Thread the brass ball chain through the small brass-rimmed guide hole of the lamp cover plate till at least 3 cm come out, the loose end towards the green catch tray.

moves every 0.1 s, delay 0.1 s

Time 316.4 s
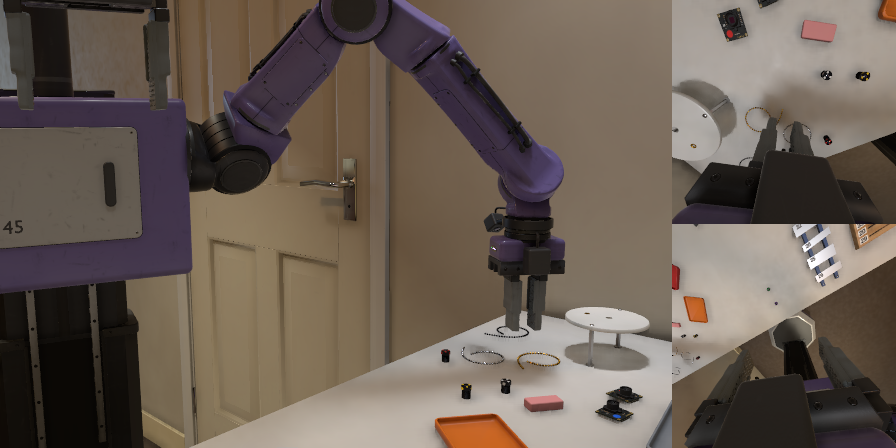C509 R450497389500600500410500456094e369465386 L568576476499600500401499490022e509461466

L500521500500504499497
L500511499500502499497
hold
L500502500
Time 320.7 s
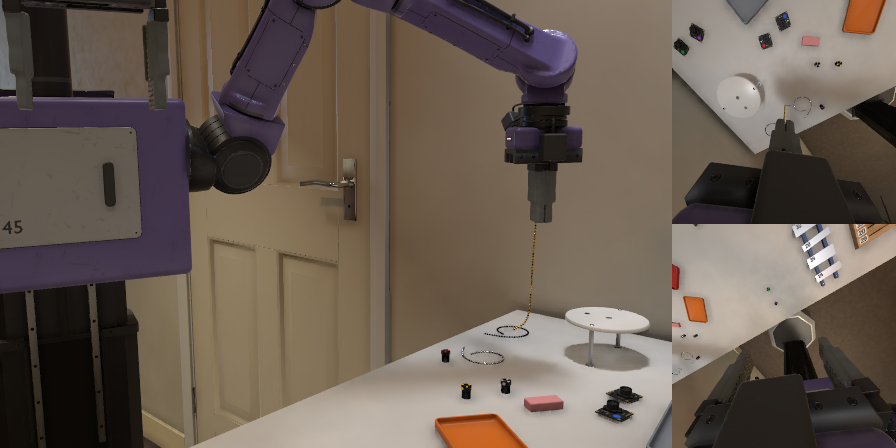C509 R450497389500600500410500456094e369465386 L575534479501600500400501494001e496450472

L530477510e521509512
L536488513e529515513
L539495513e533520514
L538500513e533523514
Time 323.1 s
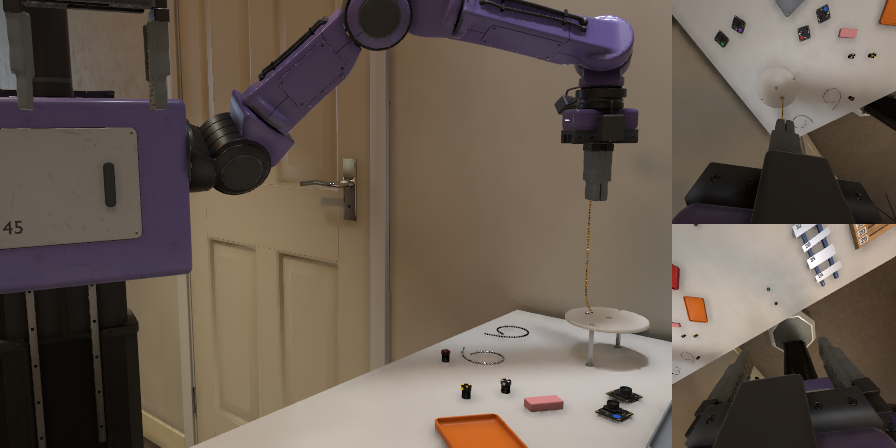C509 R450497389500600500410500456094e369465386 L598529490500600500400500494001e515462483

hold
hold
hold
hold
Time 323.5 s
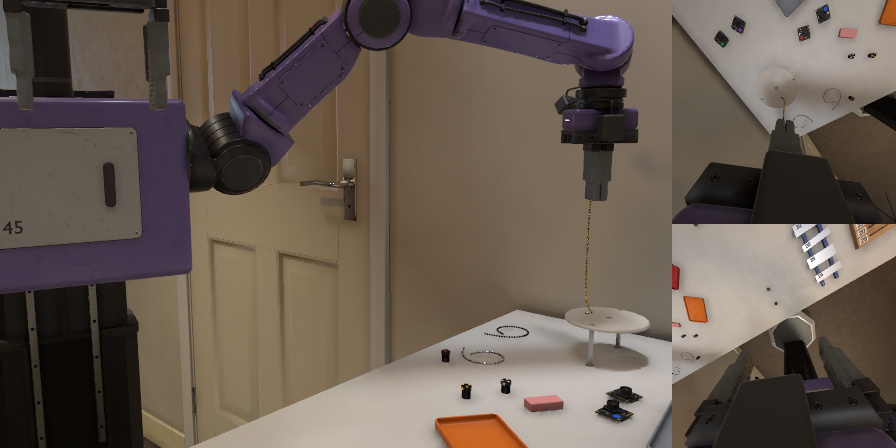C509 R450497389500600500410500456094e369465386 L598529490500600500400500494001e515462483

hold
hold
hold
L499499500
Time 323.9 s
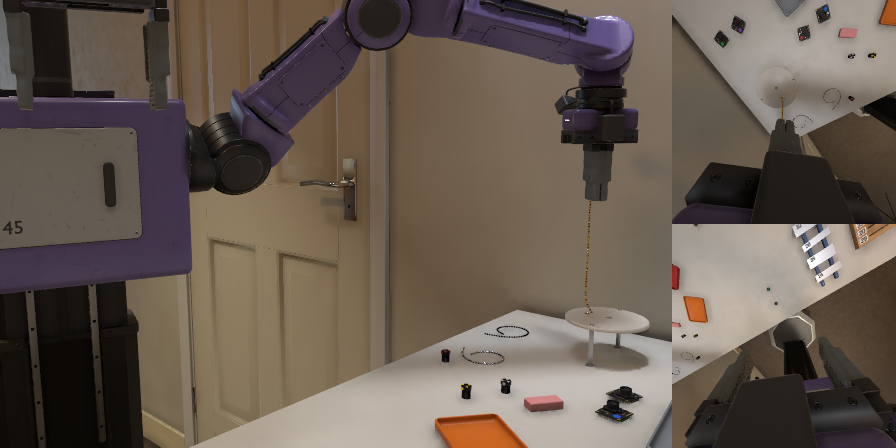C509 R450497389500600500410500456094e369465386 L598529490500600500400500494001e515462483

L498499501
L496499501
L495500502
L495500501
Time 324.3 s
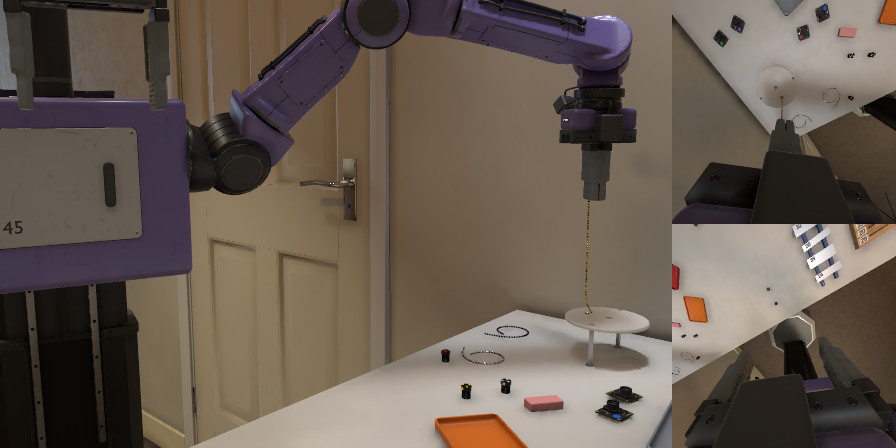C509 R450497389500600500410500456094e369465386 L597529491500600500400500494001e514461483

L496499501
L497499501
L497500501
hold
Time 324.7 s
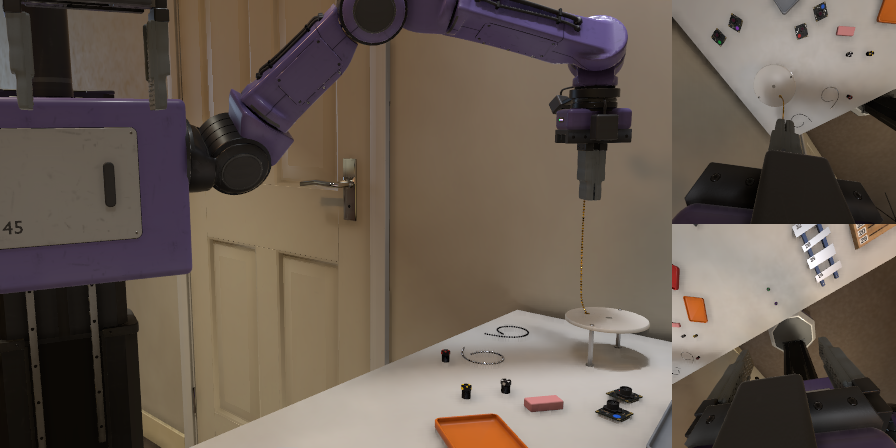C509 R450497389500600500410500456094e369465386 L596529491500600500400500494001e513460483

L498500501
hold
hold
L499500500
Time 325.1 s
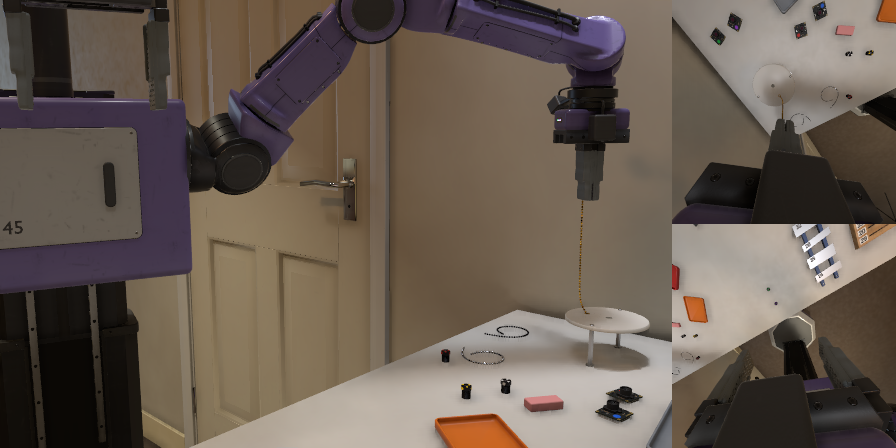C509 R450497389500600500410500456094e369465386 L596529491500600500400500494001e513460483

hold
hold
hold
hold
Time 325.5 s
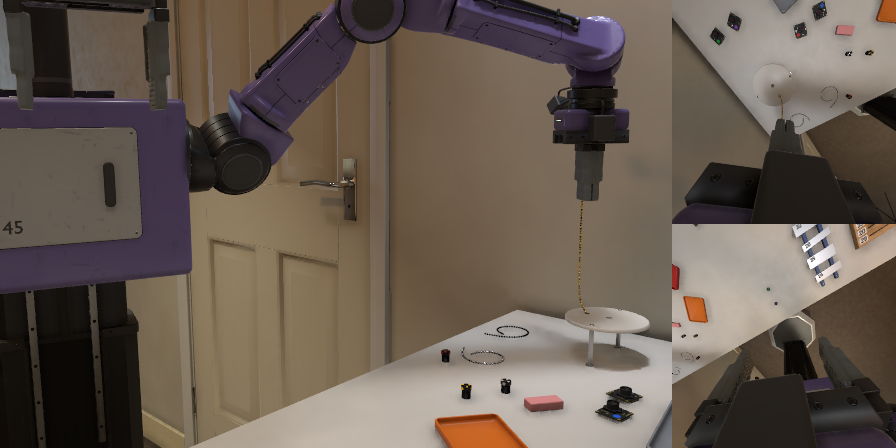C509 R450497389500600500410500456094e369465386 L595529491500600500400500494001e513460483

hold
hold
hold
hold
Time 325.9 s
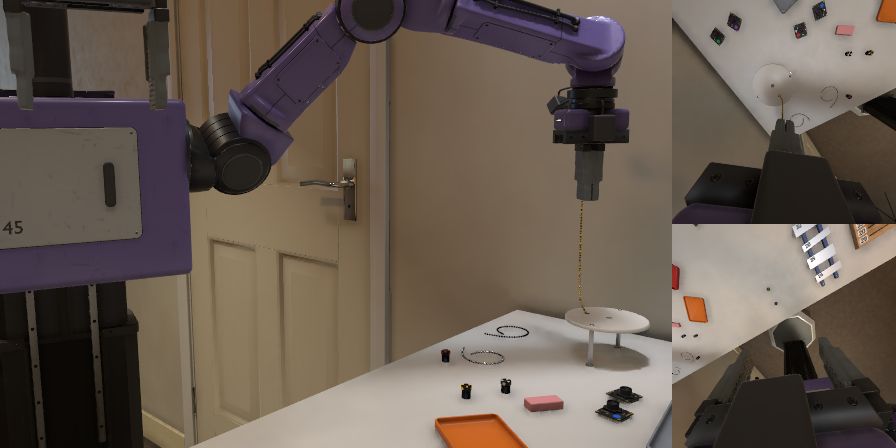C509 R450497389500600500410500456094e369465386 L595529491500600500400500494001e513460483

hold
L501500499
L503500499
L505500498
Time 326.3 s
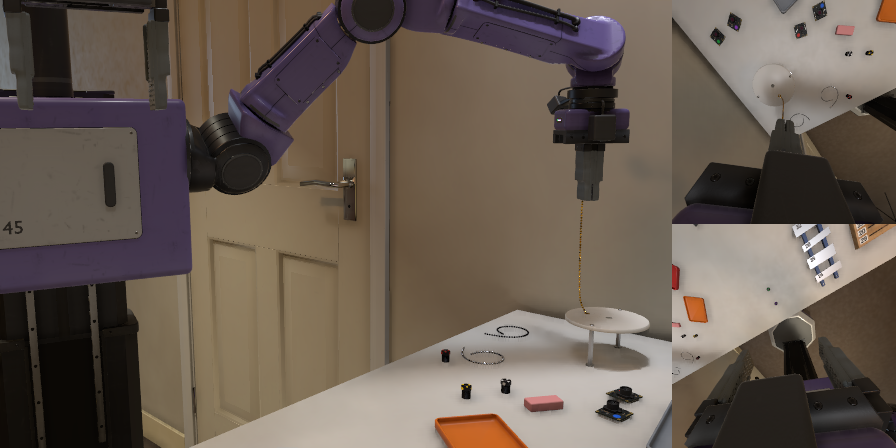C509 R450497389500600500410500456094e369465386 L596529491500600500400500494001e513460483

L505501498
L506501498
L505502498
L504502498
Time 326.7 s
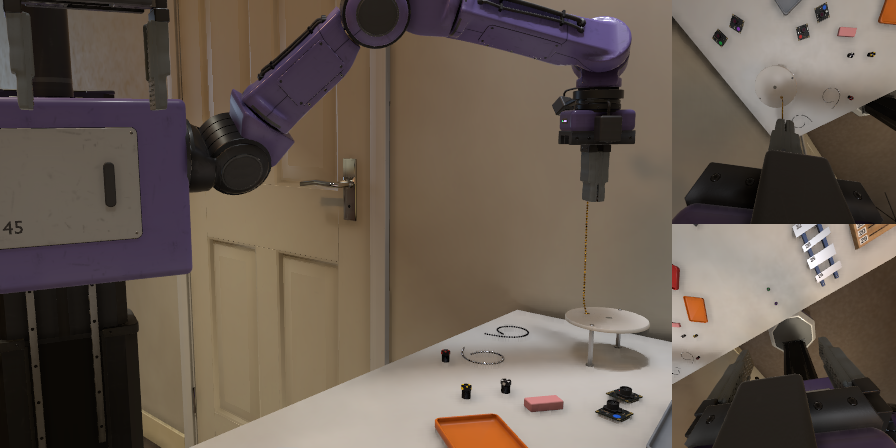C509 R450497389500600500410500456094e369465386 L598530491500600500400500494001e514461483

L502504499
L501508500
L500512500
L500517498
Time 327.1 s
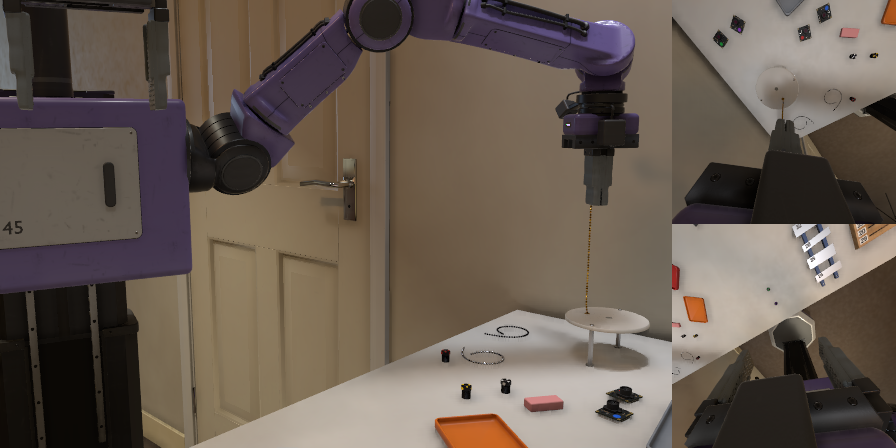C509 R450497389500600500410500456094e369465386 L598532490500600500400500494001e516463483

L501522495
L504526487
L507529479
L510529470e511519484
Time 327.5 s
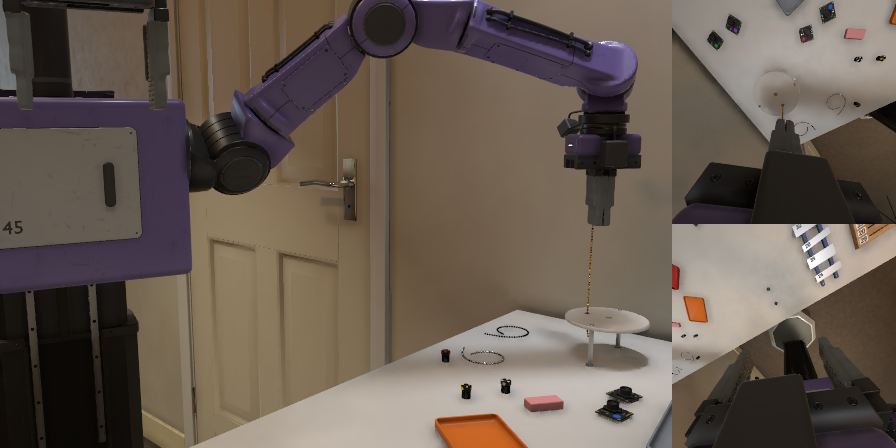C509 R450497389500600500410500456094e369465386 L599540488500600500400500494001e517465482

L511528465e512522483
L511530463e512524483
L510532465e512525486
L509537471e512527487
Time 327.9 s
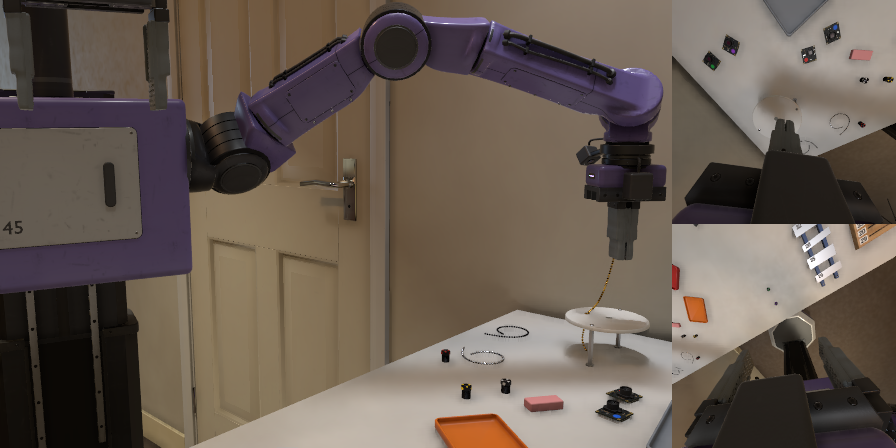C509 R450497389500600500410500456094e369465386 L603550475500600501400500494001e521472476

L507541478e511527489
L505545485e510527491
L503546490e510526494
L501545496e509525496
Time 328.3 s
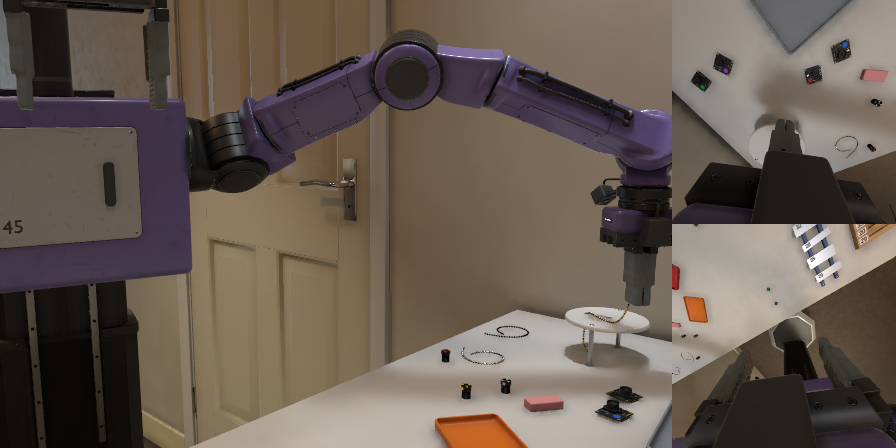C509 R450497389500600500410500456094e369464386 L606565468500600501400500494001e526482472

L501542499e507523498
L500535502e507520499
L500528503
L499519502
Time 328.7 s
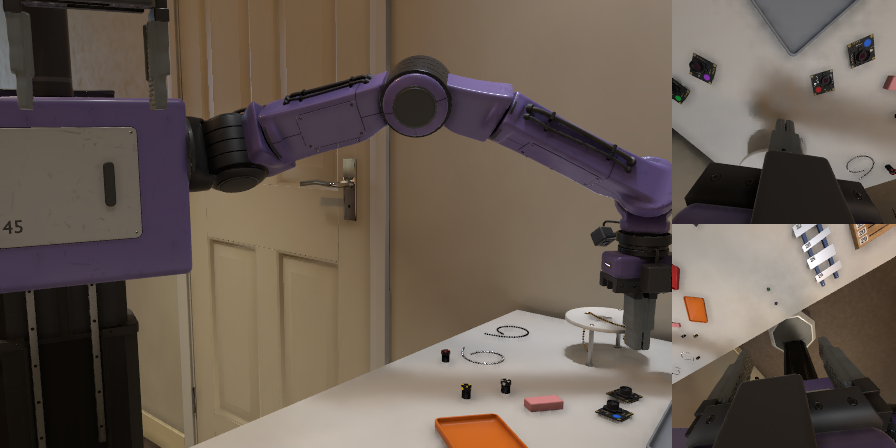C509 R450497389500600500410500456094e369464386 L606580467500600501400500494001e528491471

L499512501
L499506501
hold
hold
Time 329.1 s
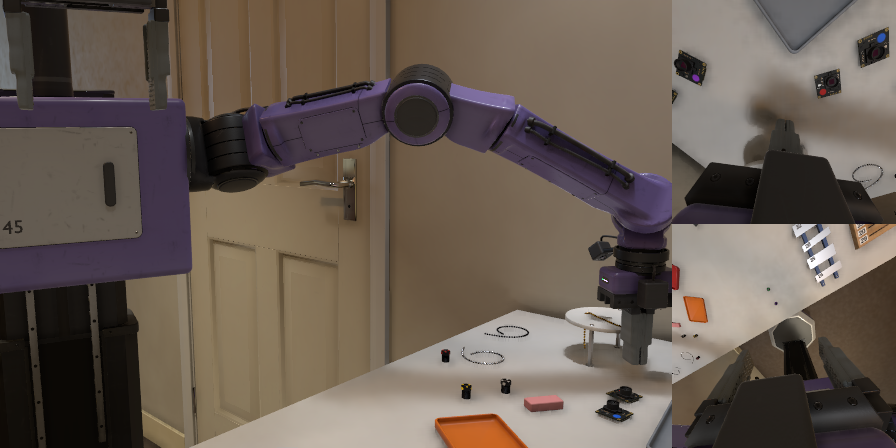C509 R450497389500600500410500456094e369464386 L606584468500600500400500494001e529494471

hold
hold
hold
hold
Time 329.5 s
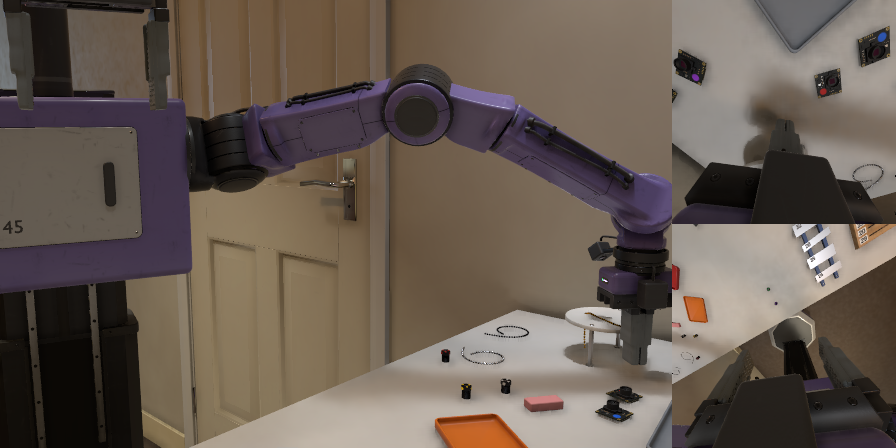C509 R450497389500600500410500456094e369464386 L606584468500600500400500494001e529494471

hold
hold
hold
hold
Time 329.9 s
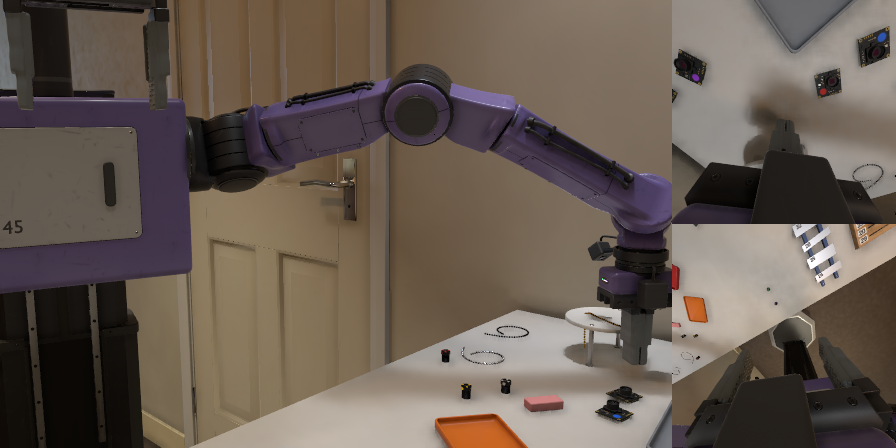C509 R450497389500600500410500456094e369464386 L606584468500600500400500494001e529494471

hold
L500500500500500500513
hold
hold
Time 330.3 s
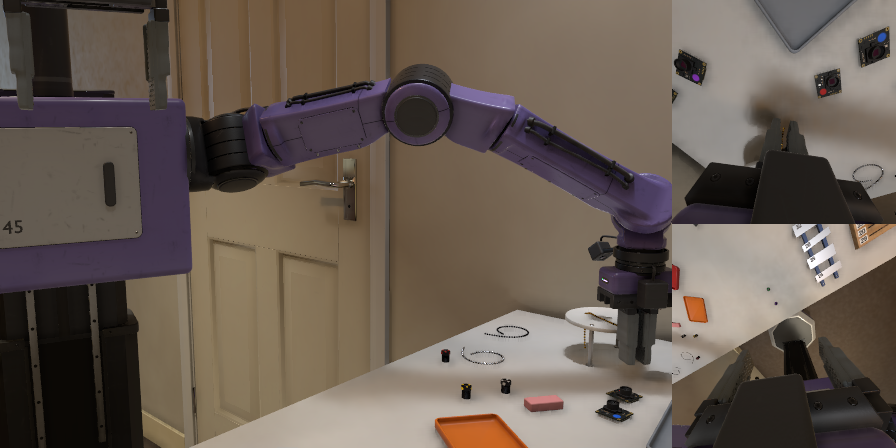C509 R450497389500600500410500456094e369464386 L606584468500600500400500494014e529494471

hold
L500499500500500500503
L500494497
L501487494500500500508
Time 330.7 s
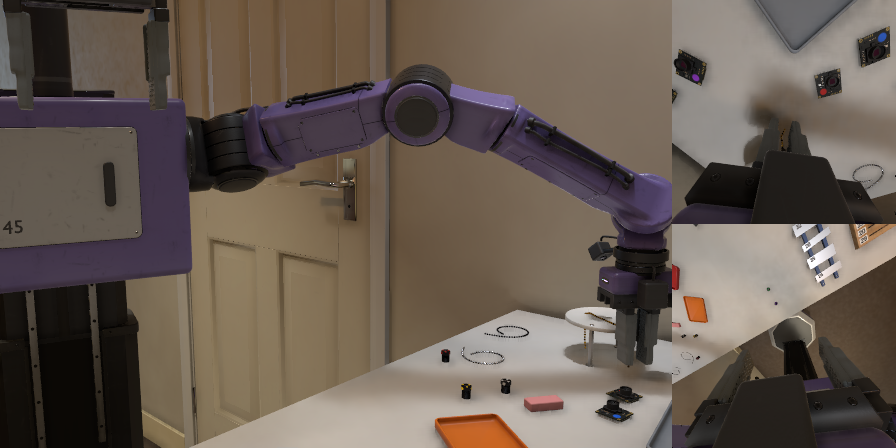C509 R450497389500600500410500456094e369464386 L606584468500600500400500494017e529494471

L502474491
L503461491500500500505
L502454492
L501454495
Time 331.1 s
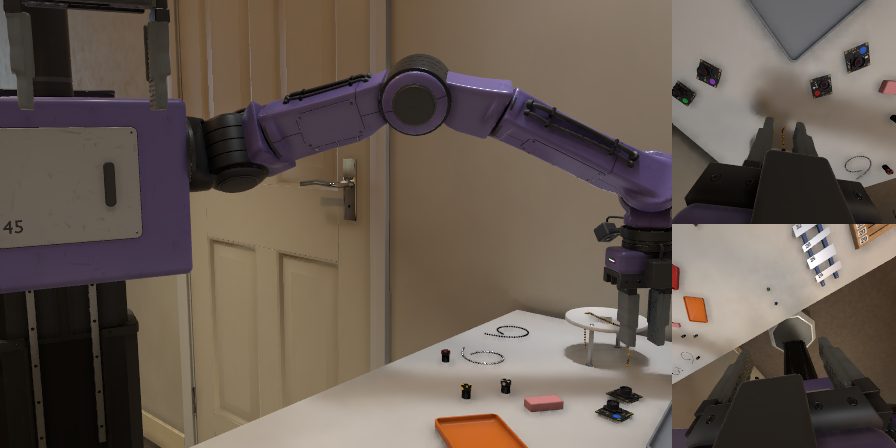C509 R450497389500600500410500456094e369464386 L607574465500600500400500494030e528490471

L500462498
L500473499
L500485500
hold
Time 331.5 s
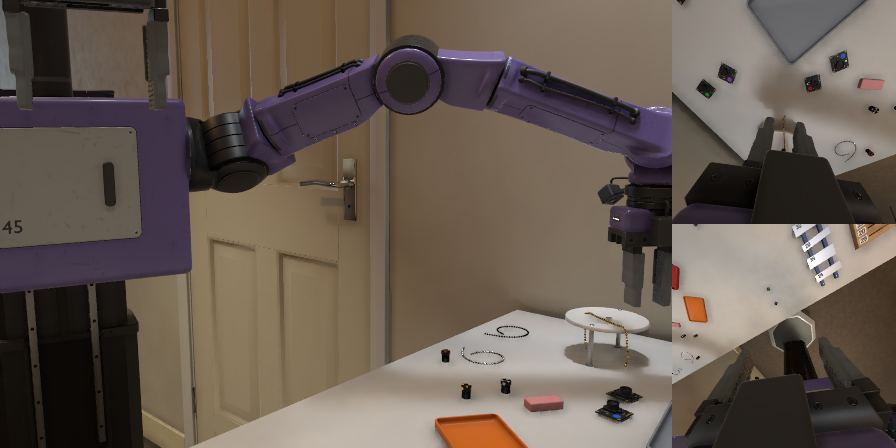C509 R450497389500600500410500456094e369464386 L607561464500600500400500494030e526483472

L500498500
hold
hold
hold
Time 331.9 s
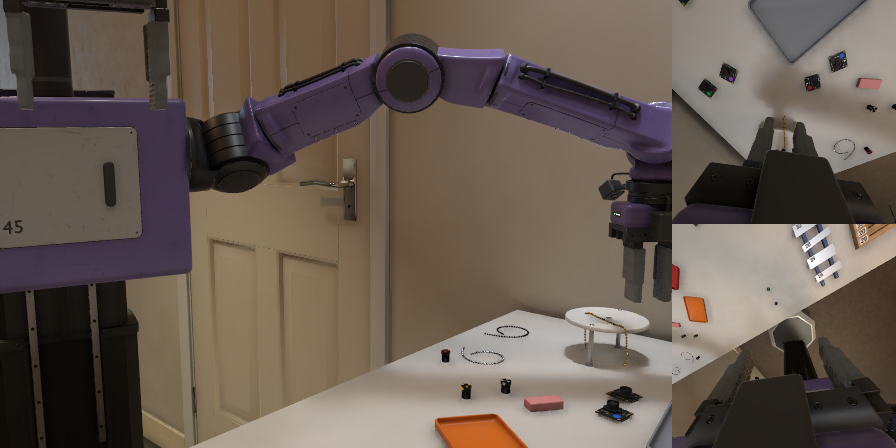C509 R450497389500600500410500456094e369464386 L607561464500600500400500494030e526483472

hold
hold
hold
hold
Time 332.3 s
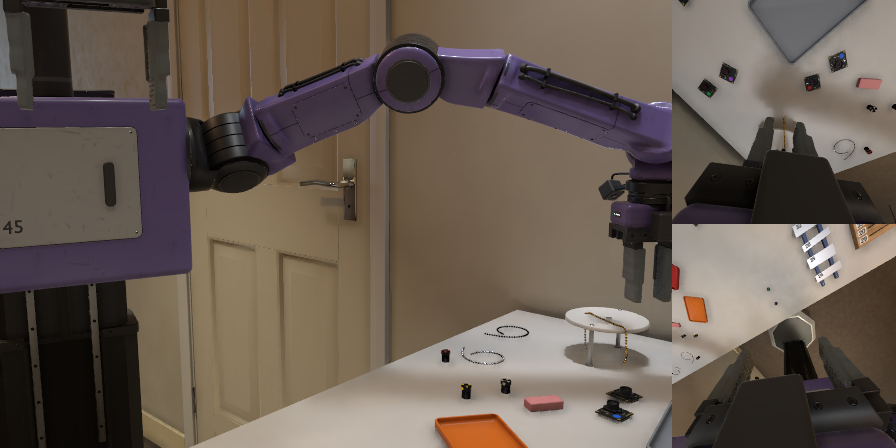C509 R450497389500600500410500456094e369464386 L607561464500600500400500494030e526483472

hold
hold
hold
hold
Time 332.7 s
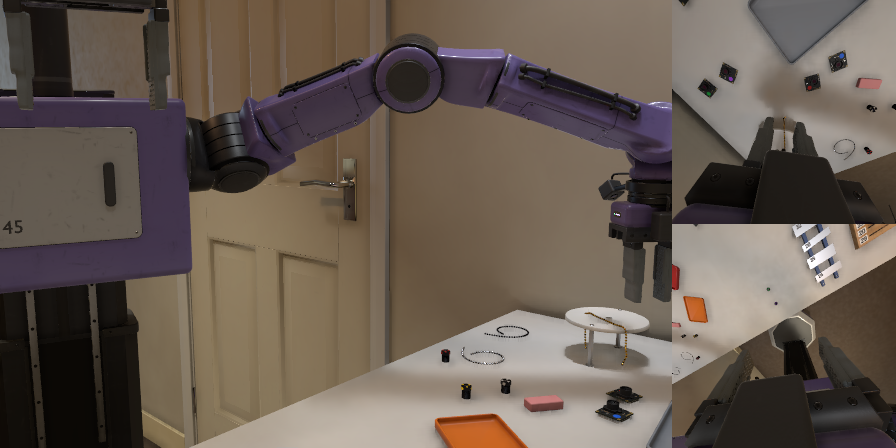C509 R450497389500600500410500456094e369464386 L607561464500600500400500494030e526483472

hold
hold
hold
